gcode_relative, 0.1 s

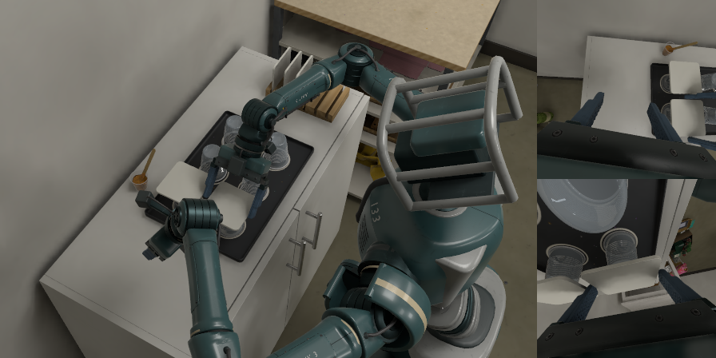R 438 67 896, -1 63 -77, -100 0 0, 106. L 469 261 991, 49 -9 -87, -17 -99 0, 76. Base. Camera 26 707 2002, 27 -54 -80, -88 -48 3

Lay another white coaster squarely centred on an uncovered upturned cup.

T1 G91 G1 X0.0 Y-0.6 Z17.1 A-0.3 B-0.2 C0.2 S105.6
